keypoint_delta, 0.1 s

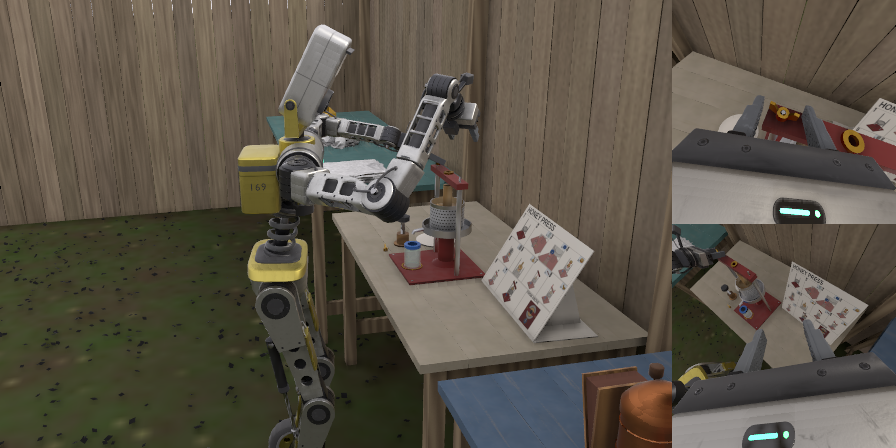R 316 362 1675, 37 66 65, 87 0 -50, 52. L 345 584 2303, 82 49 29, 34 -1 -94, 54. Base. Camera 946, -1 33 94, 100 3 0

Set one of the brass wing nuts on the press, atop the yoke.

R500500500 L500500500502500496499500504
